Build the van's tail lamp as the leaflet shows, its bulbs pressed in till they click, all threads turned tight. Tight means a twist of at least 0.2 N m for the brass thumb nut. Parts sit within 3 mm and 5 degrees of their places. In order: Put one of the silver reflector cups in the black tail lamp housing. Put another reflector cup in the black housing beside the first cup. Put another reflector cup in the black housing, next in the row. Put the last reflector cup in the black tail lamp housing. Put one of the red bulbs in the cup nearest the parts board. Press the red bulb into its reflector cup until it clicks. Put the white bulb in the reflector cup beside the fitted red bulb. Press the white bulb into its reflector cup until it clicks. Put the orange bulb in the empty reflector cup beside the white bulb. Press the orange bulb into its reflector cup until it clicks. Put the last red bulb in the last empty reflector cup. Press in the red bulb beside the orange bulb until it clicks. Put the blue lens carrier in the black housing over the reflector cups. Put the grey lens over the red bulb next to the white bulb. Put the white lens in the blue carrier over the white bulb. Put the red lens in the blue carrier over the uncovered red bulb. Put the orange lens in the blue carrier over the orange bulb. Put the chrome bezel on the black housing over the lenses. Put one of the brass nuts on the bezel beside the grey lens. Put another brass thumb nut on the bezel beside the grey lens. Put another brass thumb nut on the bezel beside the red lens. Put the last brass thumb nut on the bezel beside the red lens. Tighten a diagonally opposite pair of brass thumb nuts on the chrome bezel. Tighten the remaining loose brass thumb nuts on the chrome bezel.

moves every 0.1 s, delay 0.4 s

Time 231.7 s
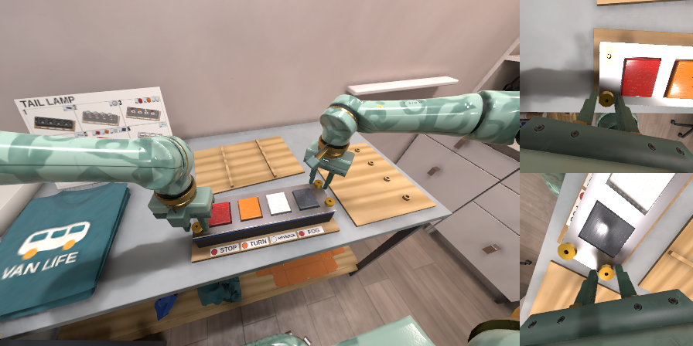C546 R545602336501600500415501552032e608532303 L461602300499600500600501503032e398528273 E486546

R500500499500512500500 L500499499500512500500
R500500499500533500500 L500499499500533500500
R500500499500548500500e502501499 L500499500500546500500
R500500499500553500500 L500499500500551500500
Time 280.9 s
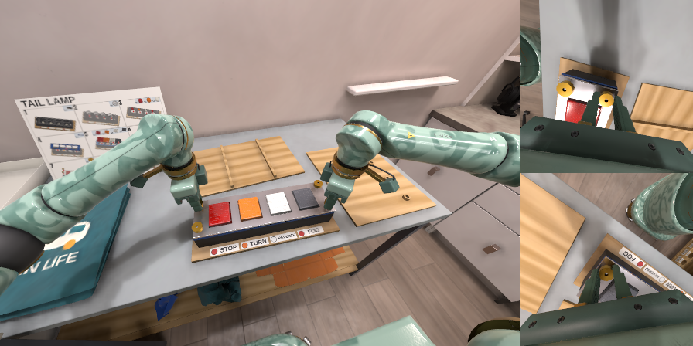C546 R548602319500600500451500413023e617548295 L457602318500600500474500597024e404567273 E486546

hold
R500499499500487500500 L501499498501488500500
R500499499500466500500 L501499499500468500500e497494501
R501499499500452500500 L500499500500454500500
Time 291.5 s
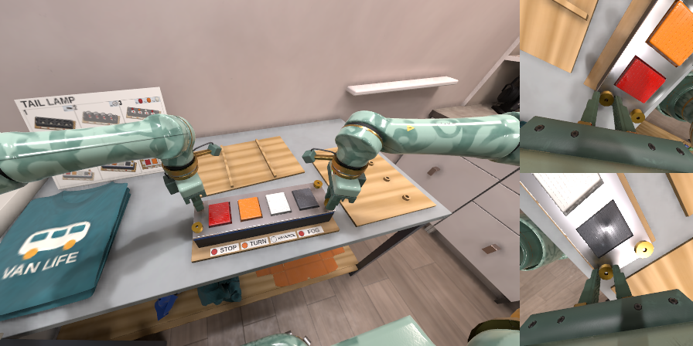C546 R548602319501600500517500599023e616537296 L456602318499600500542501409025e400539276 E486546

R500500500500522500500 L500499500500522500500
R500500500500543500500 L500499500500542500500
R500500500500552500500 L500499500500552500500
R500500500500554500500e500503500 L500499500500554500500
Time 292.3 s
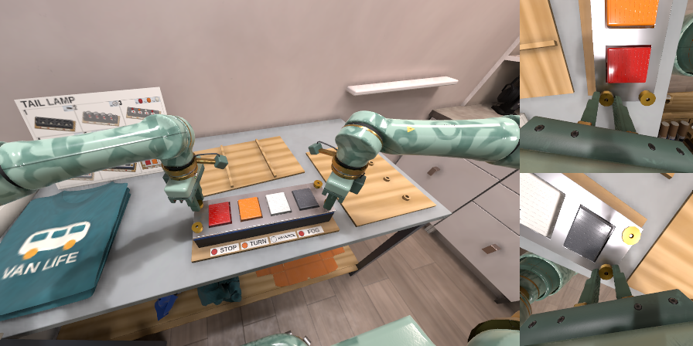C546 R548603319501600499571500570023e617539296 L457602318499600500477500403025e399545275 E486546

R501500501501556500500 L500499499500555500500
R501500500501557500500 L500499499500555500500
R501500499500556500500e499502500 L500500499500555500500
R501500499500552500500 L500500500500552499500
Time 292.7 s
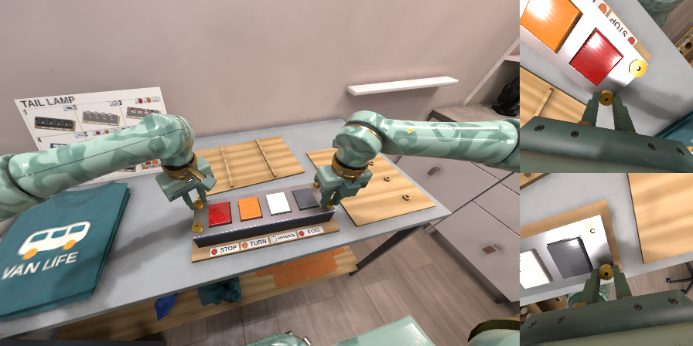C546 R548602318500600499600499498023e617542295 L457602318499600500414499449023e400552275 E486546

R500500499500533500500 L500500500500533499500
hold
L499500499
hold
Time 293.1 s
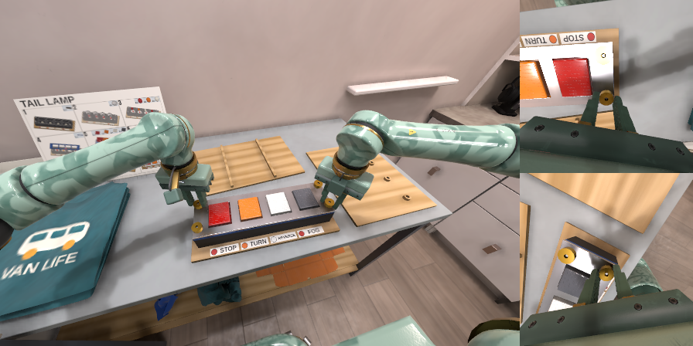C546 R548602319500600500566500425024e617543295 L457601318499600500404499528024e401558274 E486546

L499500499500504501500
L499500499500518501500
L499500499500531500500
L499500500500524500500
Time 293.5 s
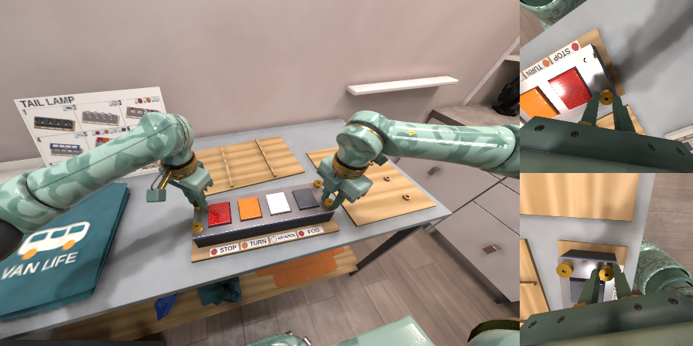C546 R548602319500600500551500414024e617544295 L457601318500600500411500545024e401559274 E486546

L499500500
hold
hold
R500500499500501500510 L499500500500500500510
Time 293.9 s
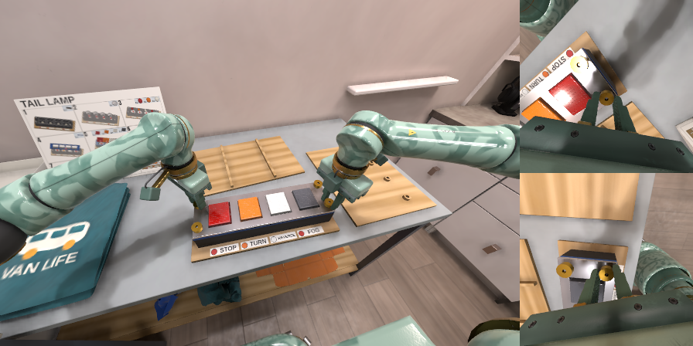C546 R548602319500600500551500414024e617544295 L457601318500600500427500568025e402561274 E486546

hold
hold
R500499500
R500492502 L501494497500499500500
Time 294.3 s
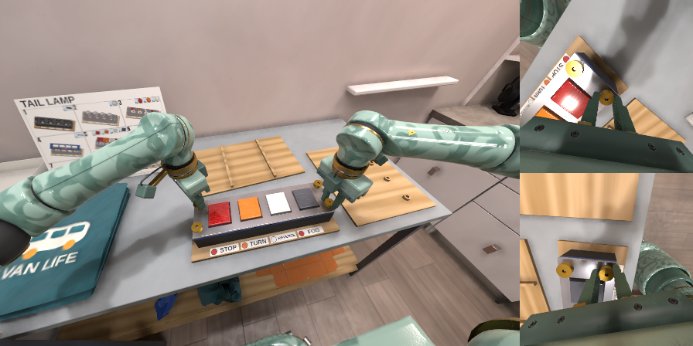C546 R548602319500600500551500414025e617544295 L457601318499600500429500571024e402561274 E486546

R499479505 L501485493500496500500
R497474510500490500500 L502483487501486500500
R495481517500473499500 L504489480500470500500
R495491524500461499500 L505496475500460500500e491484497
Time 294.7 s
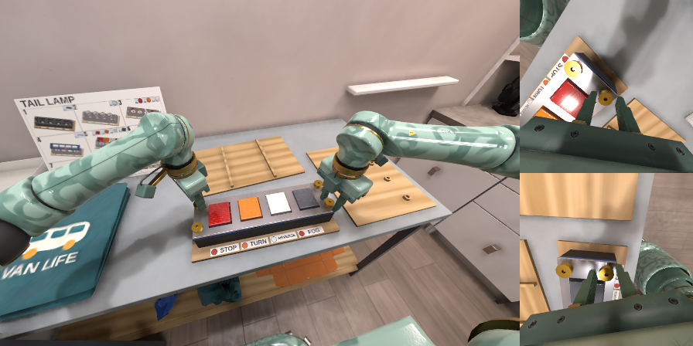C546 R548602319500600500550500414034e617543295 L457601318499600500429500571034e402560274 E486546

R494497528500457500500 L506499473500458500500e491486496
R494501525500462500500 L506499475499462500500
R496505519500473500500 L504500481499470500500
R498508513501484500500 L503502487499481500500
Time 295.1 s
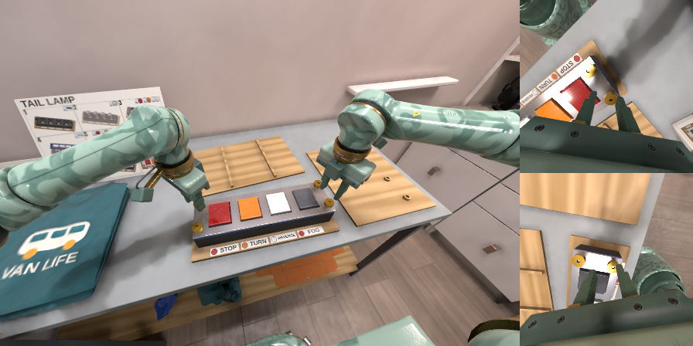C546 R547594325501600500571499430034e614539299 L458596311499600501411499545034e398553273 E486546

R499508506 L502503492500491500500
R500506502 L501503496500497500500
R500504500 L500503498
R500502499500500500500
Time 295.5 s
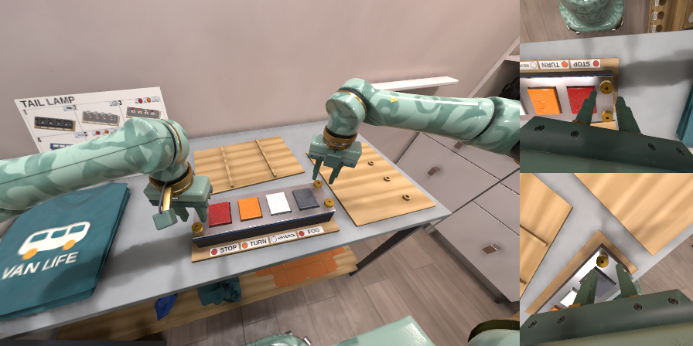C546 R545595335501600499596499472034e609538302 L460596302499600501400499496034e396548272 E486546

L500501500
hold
hold
hold
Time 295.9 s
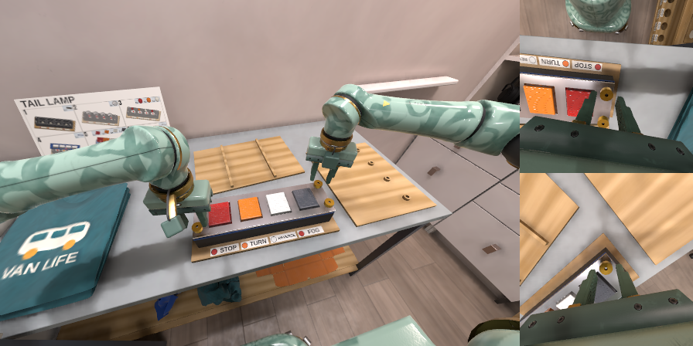C546 R545598336501600500597499475034e609539302 L461598300499600500400499491034e395549272 E486546

R500505500 L500504499
R499509499 L500508499
R499509499 L500509500
R500506500 L500506500
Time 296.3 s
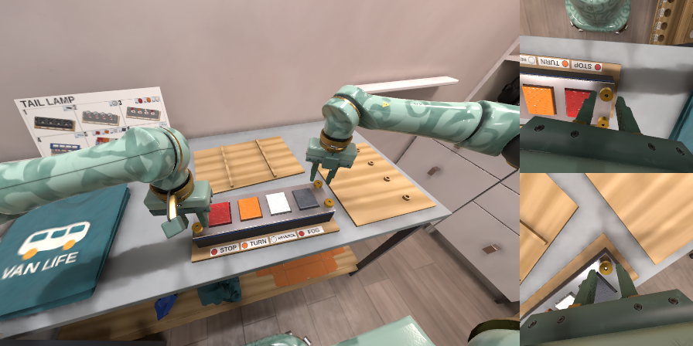C546 R545598336501600500597499475034e609539302 L461598301499600500400499491034e395549272 E486546

hold
R500500499
R500499499500500501480 L500500500500500500479
hold
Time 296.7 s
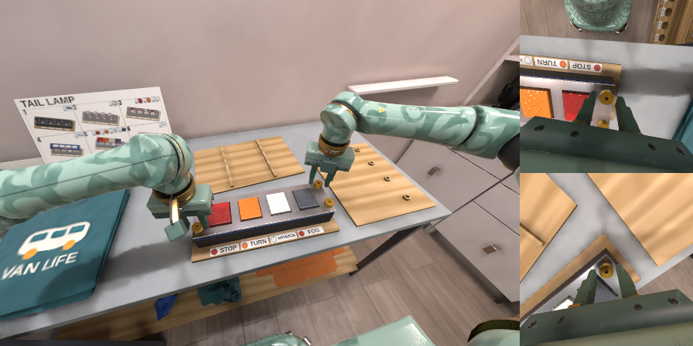C546 R544601336501600500597499475034e609541303 L461602300499600500400499491034e395551272 E486546

hold
hold
R500500499500504500500 L500499499500504500500
R500500499500522500500 L500499499500522500500
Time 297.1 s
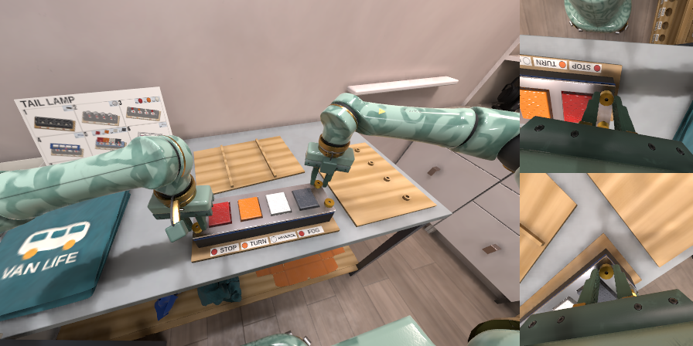C546 R544601336500600500597500475025e609541303 L461602301499600500400499491023e396552272 E486546

R500500500500543500500 L500500500500543500500
R501500500500553500500 L500500500500553500500e503520498
R501500500500554500500 L500500500500555499500
R500501499500554500500 L500500499500555499500
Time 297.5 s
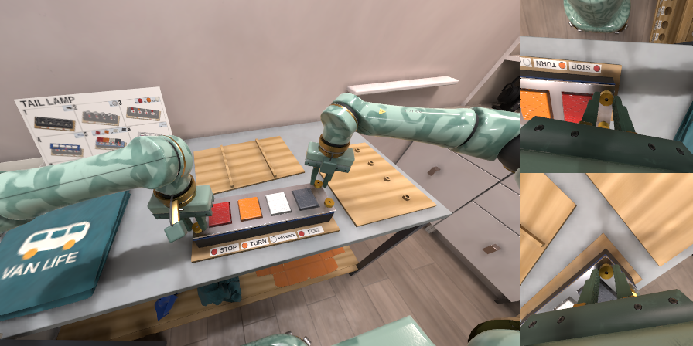C546 R544601336500600500593500462025e609542302 L461602300499600500400499504023e395553272 E486546

R500501499500554499500 L499500499500554500500
R500501499500555500500e499505500 L499501500500554500500
R500500500500551500500 L500501501501551500500
R500500500500532500500 L500501500501533500500
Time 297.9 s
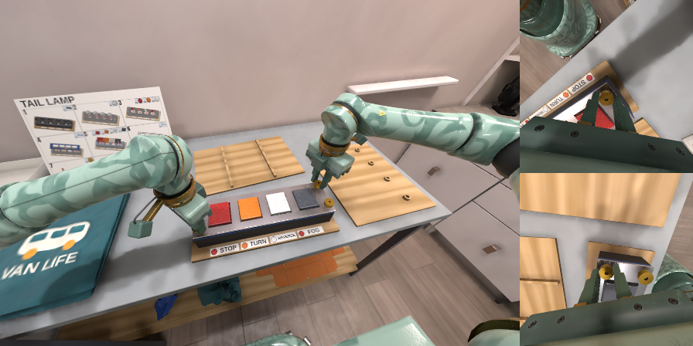C546 R544601336500600500539500408025e609545302 L461602300500600500433500574025e397560271 E486546

R500500500500512500500
hold
hold
hold
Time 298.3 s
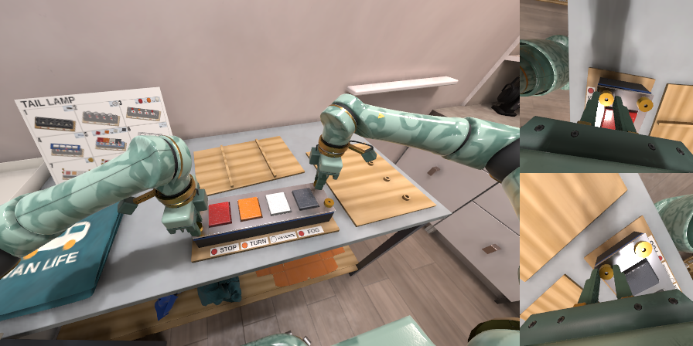C546 R544602336501600500474500403024e609547302 L461602300500600500493500600025e399566270 E486546

R500500500500502500510 L499500500500500500510
hold
hold
R500499499500500500500
R500497499 L500497500500498500500
